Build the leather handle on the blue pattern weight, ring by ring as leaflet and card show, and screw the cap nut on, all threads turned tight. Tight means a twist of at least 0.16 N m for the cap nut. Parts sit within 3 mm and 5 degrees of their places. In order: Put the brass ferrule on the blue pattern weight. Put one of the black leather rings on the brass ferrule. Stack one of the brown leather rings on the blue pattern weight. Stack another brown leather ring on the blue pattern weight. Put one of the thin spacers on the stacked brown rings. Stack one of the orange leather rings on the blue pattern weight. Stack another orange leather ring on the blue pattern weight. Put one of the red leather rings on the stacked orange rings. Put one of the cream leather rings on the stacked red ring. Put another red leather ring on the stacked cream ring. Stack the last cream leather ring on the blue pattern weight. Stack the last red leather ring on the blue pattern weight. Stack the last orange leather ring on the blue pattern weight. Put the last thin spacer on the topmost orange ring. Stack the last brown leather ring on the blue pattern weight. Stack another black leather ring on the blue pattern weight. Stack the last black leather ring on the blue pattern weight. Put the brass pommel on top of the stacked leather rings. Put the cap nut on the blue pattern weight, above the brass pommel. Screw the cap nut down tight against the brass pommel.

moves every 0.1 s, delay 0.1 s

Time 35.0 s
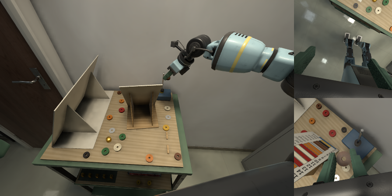C543 R525589390460585535565500576029e598541313 L432548266500600499598500522110e368513229 E488543

R494500539500508500500
R496502526500506500500
R498502515501504499500
R499501507
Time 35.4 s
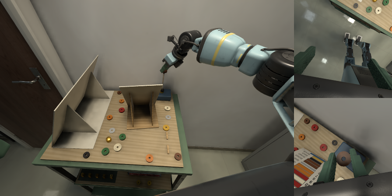C543 R523589402463585538572500569029e586542317 L432548266500600499598500522110e368513229 E488543

hold
R500501500
hold
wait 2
R500503500
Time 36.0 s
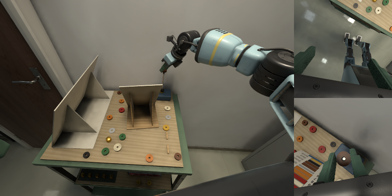C543 R523589403464585539572499569029e585542317 L432548266500600499598500522110e368513229 E488543

R500507500
R500509500
R500511500
R500517500
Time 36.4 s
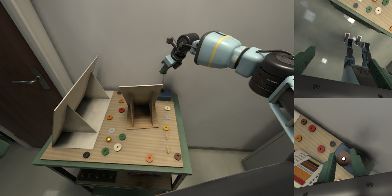C543 R523593403464585539572499569029e585544317 L432548266500600499598500522110e368513229 E488543

R500525500
R500532500
R500535500
R500537500
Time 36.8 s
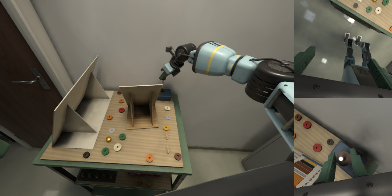C543 R523606403464585539572499569029e585550317 L432548266500600499598500522110e368513229 E488543

R500536500
R500533500
R499527500
R499517500
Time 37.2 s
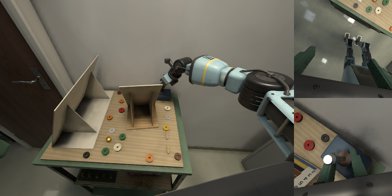C543 R523620403464585539572499569029e583558317 L432548266500600499598500522110e368513229 E488543

R500508500499500500512
hold
hold
hold
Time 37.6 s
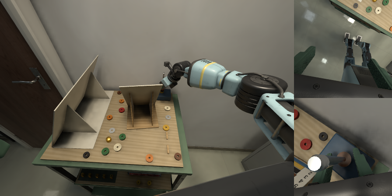C543 R523622403464585538572500569041e582559318 L432548266500600499598500522110e368513229 E488543

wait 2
R505498494501499500500
R509496485501497500500e524492495
R512496472500494501500e535490490
R512498460500492501500
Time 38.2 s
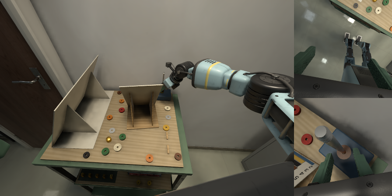C543 R526621396461585537569500573041e591556315 L432548266500600499598500522110e368513229 E488543

R510501452500490500500
R506504446500489500500
R503506444499488500500
R502507444499488500500
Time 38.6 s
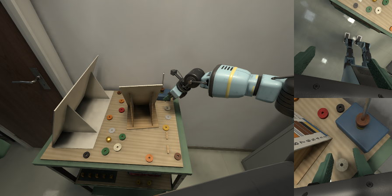C543 R530622374456584531557500582041e608554307 L432548266500600499598500522110e367513229 E488543

R502507444499488500500e527498481
R502507443500488500500e525497481
R502507443500488500500
R502508443499489500500
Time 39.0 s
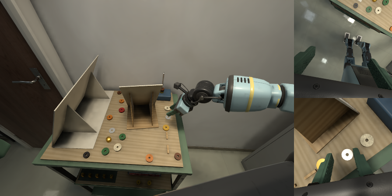C543 R531625349452584523542499591041e620554299 L432548266500600499598500522110e367513229 E488543

R502508444499489500500
R502508444499488500500
R502508444499488500500e514501484
R502508445500489500500e513501484
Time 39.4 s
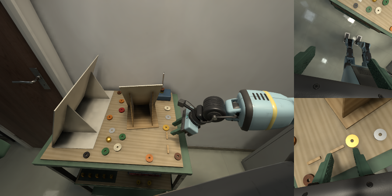C543 R532628324448585514525500597041e628555290 L432548266500600499598500522110e367513229 E488543

R502508450500490500500e511503485
R501507458500491499500e508503489
R501506469499494499500e505503493
R501504480499496500500e502502496
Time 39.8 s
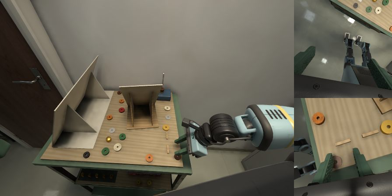C543 R533631305448585507513500599041e631557285 L432548266500600499598500522110e368513229 E488543

R500502491
hold
hold
hold
R500509499
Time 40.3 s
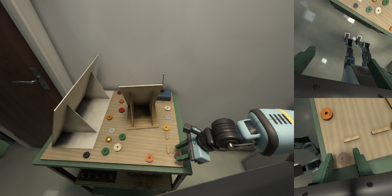C543 R533631303447585506511500599041e632557285 L432548266500600499598500522110e368513229 E488543

R499517498
R499515498
R500507499
hold
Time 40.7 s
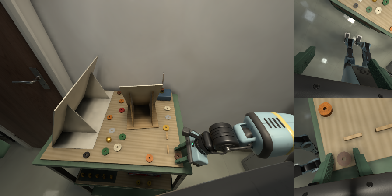C543 R533637303447585506511500599041e631559286 L432548266500600499598500522110e368513229 E488543

R500501500
R500501500500500500484
R500500501
hold
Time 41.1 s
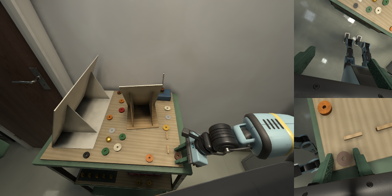C543 R533637303447585506511500599034e631559286 L432548266500600499598500522110e368513229 E488543

hold
hold
R500497500500500500495
R500492502
R499486509500502500500
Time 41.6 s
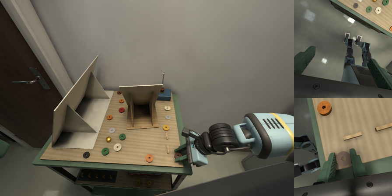C543 R533636303447585506511500599029e631558285 L432548266500600499598500522110e368513229 E488543

R498481518500504500500
R497477531500506500500
R496475542500508500500
R495475547500509500500e490488514
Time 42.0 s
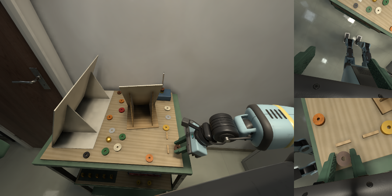C543 R532627313448585510518500598029e630555288 L432548266500600499598500522110e367513229 E488543

R495475549500510500500e488487516
R496475549500510500500
R496476547500510500500
R496475547501510501500
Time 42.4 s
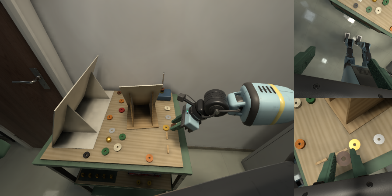C543 R530617335450585517533501595029e624550295 L432548266500600499598500522110e368513229 E488543

R496475548501510500500
R496476548501510500500e482489517
R495476548501510500500e480488517
R496476548500510500500e478490517
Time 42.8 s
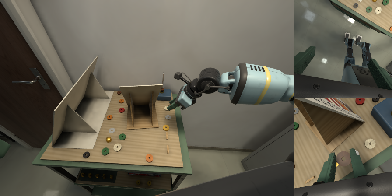C543 R528606356453585525546500589029e616546302 L432548266500600499598500522110e368513229 E488543

R496475548500510500500
R496477548501510500500
R496477548501510500500
R496479549501510500500
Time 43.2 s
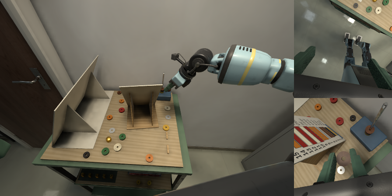C543 R526596377457585531559500581029e605543310 L432548266500600499598500522110e368513229 E488543

R496482549500510500500
R496489544500509500500
R497495537500507499500
R499500526501505499500
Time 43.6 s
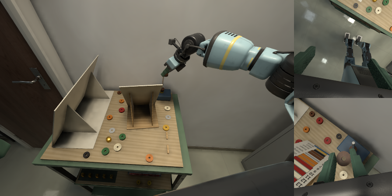C543 R524589397461585536569501572029e589542316 L432548266500600499598500522110e368513229 E488543

R499501515501503500500
R500502506
hold
hold
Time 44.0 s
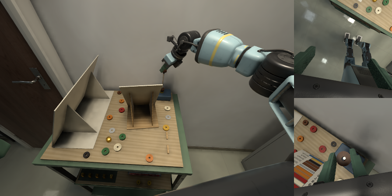C543 R523589403463585538572500569029e585543317 L432548266500600499598500522110e367513229 E488543

hold
R500503501
R500506501500501499500
R500508500
R500511500500500500500
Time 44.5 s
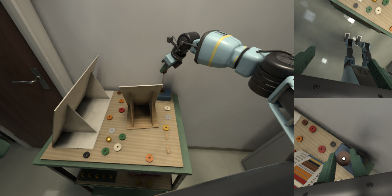C543 R523591403464585539573500569029e585544317 L432548266500600499598500522110e367513229 E488543

R500521500
R500532500e499512501
R500542500
R500545500
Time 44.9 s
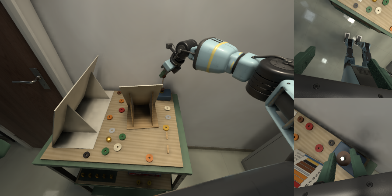C543 R523602403464585538573500569029e584549318 L432548266500600499598500522110e367513229 E488543

R500543500
R501536500
R500522500
R500509500500500500512
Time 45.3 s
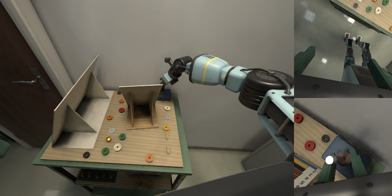C543 R523619403464585538573500569029e583557318 L432548266500600499598500522110e367513229 E488543

R500502500
hold
hold
hold
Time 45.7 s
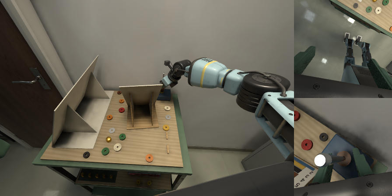C543 R523620403464585538573500569041e582557318 L432548266500600499598500522110e367513229 E488543

hold
R504498493
R508496484501501501500
R510494472
R509495460501501501503
